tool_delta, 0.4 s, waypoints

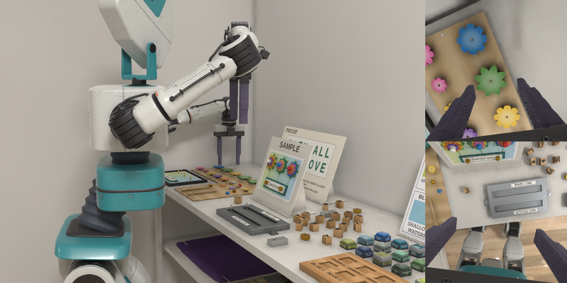R 80 144 1433, 0 100 0, 16 0 -99, 128. L 73 401 2023, 1 100 1, 98 -1 20, 69. Base. Camera 448, 0 15 99, 100 0 0

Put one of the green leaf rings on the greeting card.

R500500500 L505491515500499499500 B500500500
